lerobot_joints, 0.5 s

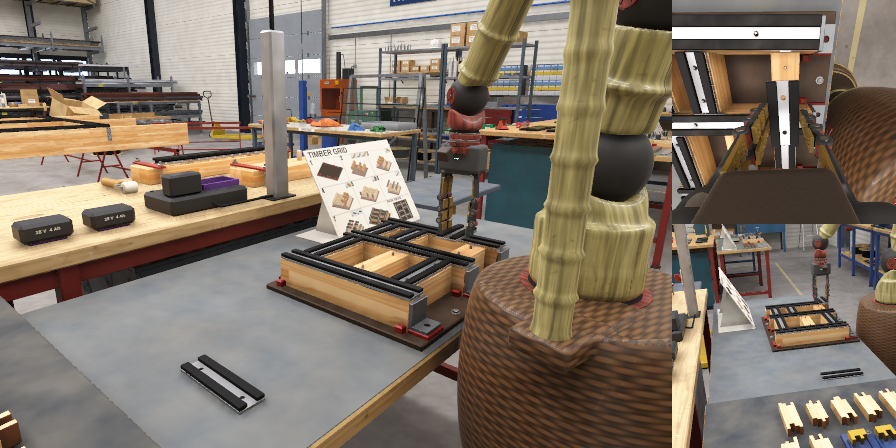R joints 18 -13 39 120 2 35 56, 369 -104 144, 0 2 -100, -97 -25 0, 45. Torso joints 204. Base. Camera -300 708 436, 78 -56 -27, -58 -81 0
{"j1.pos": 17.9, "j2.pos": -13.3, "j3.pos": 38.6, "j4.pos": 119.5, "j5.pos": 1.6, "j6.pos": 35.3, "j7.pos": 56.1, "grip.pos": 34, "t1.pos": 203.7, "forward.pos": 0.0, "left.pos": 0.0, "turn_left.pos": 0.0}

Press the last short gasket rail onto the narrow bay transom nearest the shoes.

{"j1.pos": 22.8, "j2.pos": -9.1, "j3.pos": 40.8, "j4.pos": 116.7, "j5.pos": -0.8, "j6.pos": 31.3, "j7.pos": 54.9, "grip.pos": 25, "t1.pos": 203.7, "forward.pos": 0.0, "left.pos": 0.1, "turn_left.pos": 0.0}
